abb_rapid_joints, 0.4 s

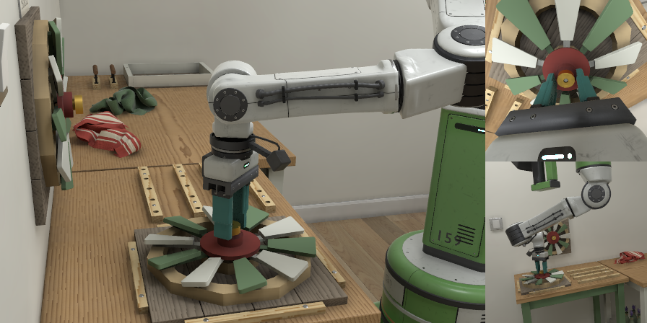R joints -35 69 95 85 -69 -83 26, 810 -106 77, 0 0 -100, 98 21 0, 40. Torso joints 486. Base. Camera 1448 435 483, -73 -60 -33, -64 77 2
MoveAbsJ [-35.4,69.0,95.0,85.5,-69.4,-83.4,25.6], vmax, fine, tool0;
g_MoveTo 39.6;
Set_torso [486.1];
Set_base [0.0,0.0,0.0];

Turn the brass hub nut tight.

MoveAbsJ [-36.1,64.0,89.3,86.0,-64.1,-88.6,-28.0], vmax, fine, tool0;
